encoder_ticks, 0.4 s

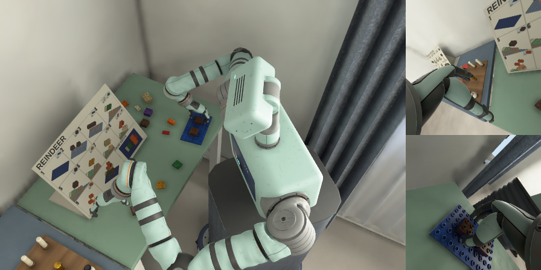R joints -36 58 19 116 133 -134 -92, 106 -459 34, 0 1 -100, -82 58 1, 45, tips 12 10 104, 18 68 105, 3 68 105. L joints 75 14 -48 95 77 -132 118, 517 -56 230, 0 0 -100, -100 0 0, 81, tips 13 10 103, 18 -89 104, 3 -89 105. Torso joints 221. Base. Camera 394 503 1303, -18 -56 -81, -95 30 0
1636,2704,2263,3372,3557,524,998,45,12,10,104,18,68,105,3,68,105,2904,2212,1500,3126,2921,541,3389,81,13,10,103,18,-89,104,3,-89,105,221,0,0,2048

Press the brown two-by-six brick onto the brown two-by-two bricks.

1741,2779,2195,3431,3620,627,1177,45,12,11,105,18,68,105,3,68,105,2904,2212,1500,3125,2920,541,3388,81,13,10,103,18,-89,104,3,-89,105,221,0,0,2048
